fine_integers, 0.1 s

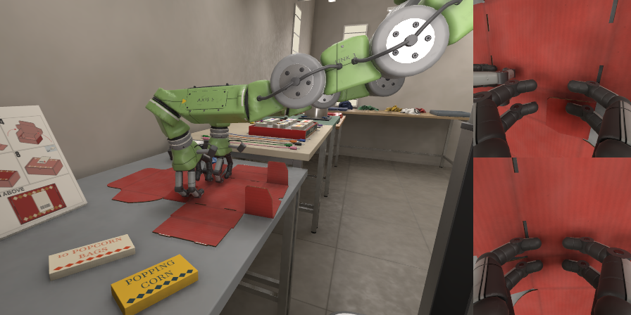R 609 -90 0, 1 0 -100, 9 100 0, 27, tips 19 -22 130, 18 22 130, -18 22 130, -18 -22 130. L 620 44 25, -16 -38 -91, 3 92 -39, 40, tips 18 28 131, 18 -28 130, -18 -28 131, -18 28 130. Base. Camera 344 706 300, 24 -94 -25, -97 -25 2
60898,-8984,20,1438,31296,-9,2719,1884,-2151,13034,1842,2167,13026,-1842,2164,13044,-1842,-2180,13049,61979,4403,2465,-930,-29245,5913,4012,1837,2802,13078,1842,-2810,13032,-1842,-2793,13050,-1842,2817,12996,0,0,0

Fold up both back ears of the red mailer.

60506,-9152,-961,1431,31377,-37,3100,1805,-2331,13247,1842,2290,13266,-1842,2283,13191,-1842,-2368,13164,62104,4976,4851,-905,-29376,5417,4160,1837,2927,13081,1842,-2885,13027,-1842,-2868,13045,-1842,3069,13083,7,7,0
